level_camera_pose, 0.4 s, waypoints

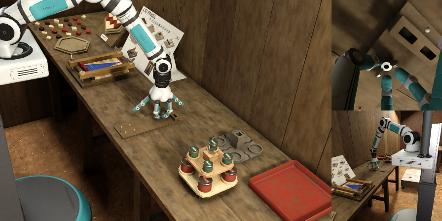R 24 993 1445, 0 100 0, 27 0 -96, 27, tips 0 -22 146, 113 -36 130, 12 18 146, -12 17 147, -109 -36 132. Base. Camera 1827, 3 56 83, 100 -5 0
R506748611500600500527500404027t500500500i500500500m500500500r500500500l500500500 B500500500

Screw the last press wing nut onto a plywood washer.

R506751611500600500527500404023t500503500i500500499m499497500r502498500l496499496
